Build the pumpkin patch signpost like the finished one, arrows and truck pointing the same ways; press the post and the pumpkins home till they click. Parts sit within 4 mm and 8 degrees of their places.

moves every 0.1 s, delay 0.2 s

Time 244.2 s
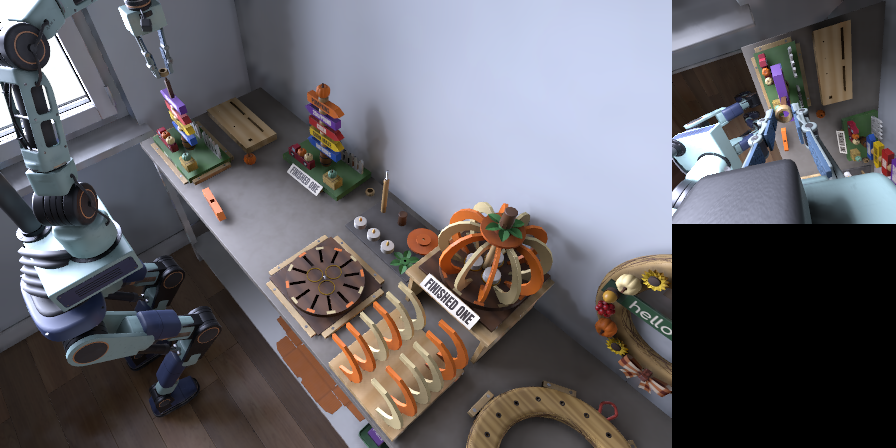C551 R368681545501600500577500564028e335615463

R500504500
R500505500
R501505500
R500504500
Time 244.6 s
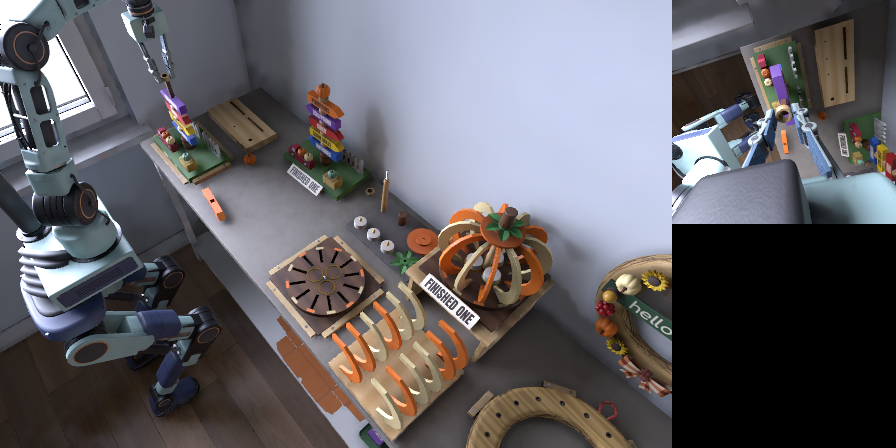C551 R369684545500600500577500564028e335615463

R500503500
hold
hold
hold
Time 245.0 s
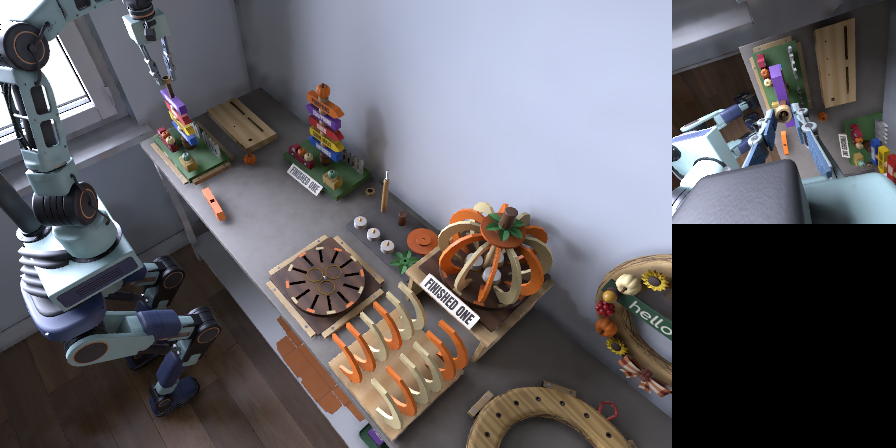C551 R369686545500600500577500564028e335615463

R500509500
R500518500
R500525500
R500527500
R500522501
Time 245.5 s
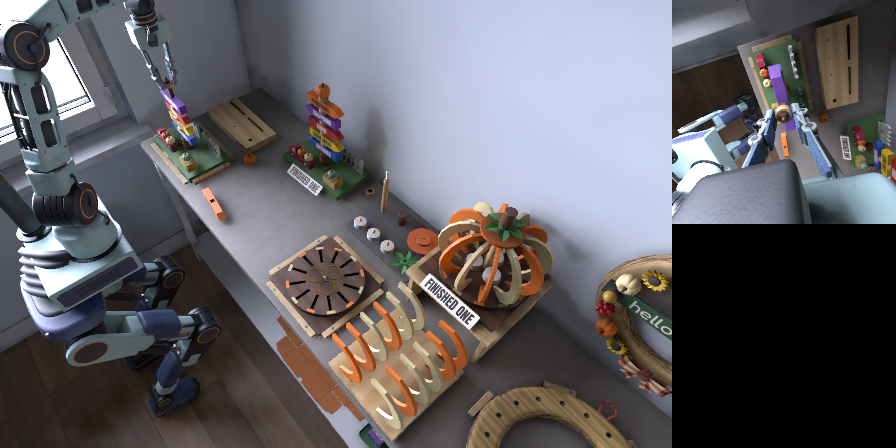C551 R369691545500600500577500564028e335615463

R499514500
R499507500
R500502500
hold
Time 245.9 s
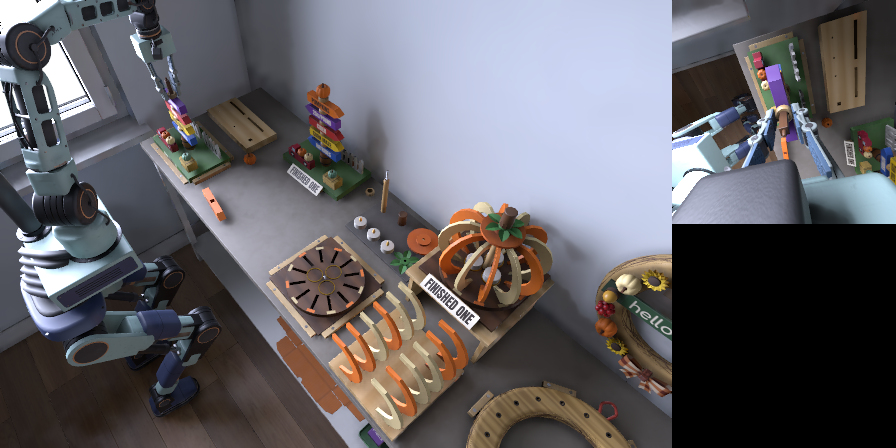C551 R369699545500600500577500564028e335616464

hold
R500500500
hold
hold
hold
R500500500500500500511
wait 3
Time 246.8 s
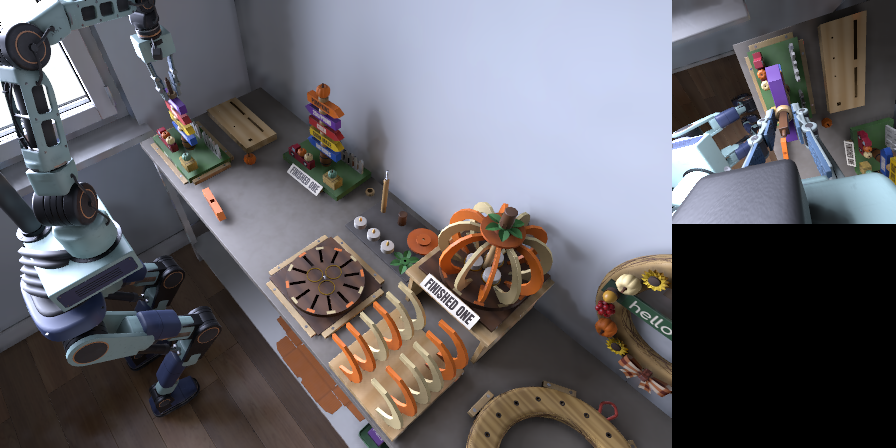C551 R369699545500600500577500564028e335616464

hold
hold
R500490500
R500478499
R503469494
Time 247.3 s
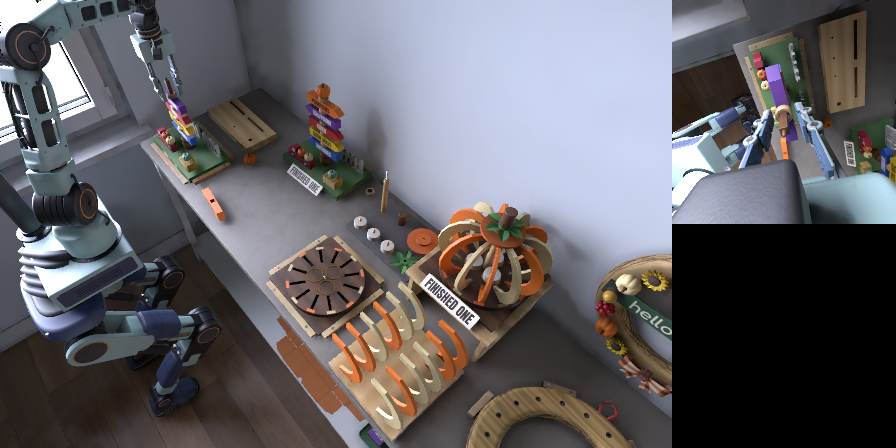C551 R369699545500600500577500564039e335616464

R507470486500501500500
R512493474500502500500
R517518464499502500497
R519530461499502501500
